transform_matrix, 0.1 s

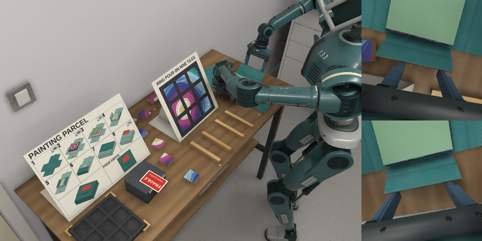R 348 -342 51, 10 26 -96, 90 -43 -2, 90. L 460 -82 55, -12 -27 -96, -90 43 -1, 65. Base. Camera 367 1168 1129, 17 -68 -71, -97 -25 0
right matrix: 0.422 0.901 0.104 0.348 0.864 -0.434 0.255 -0.342 0.275 -0.018 -0.961 0.051; gripper: 0.090
left matrix: -0.411 -0.903 -0.122 0.460 -0.862 0.429 -0.270 -0.082 0.296 -0.006 -0.955 0.055; gripper: 0.065
base: 0.000 0.000 0.000

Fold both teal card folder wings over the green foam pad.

right matrix: 0.396 0.902 0.169 0.359 0.820 -0.431 0.377 -0.321 0.413 -0.011 -0.911 0.065
left matrix: -0.385 -0.906 -0.177 0.450 -0.812 0.423 -0.402 -0.102 0.439 -0.011 -0.898 0.069
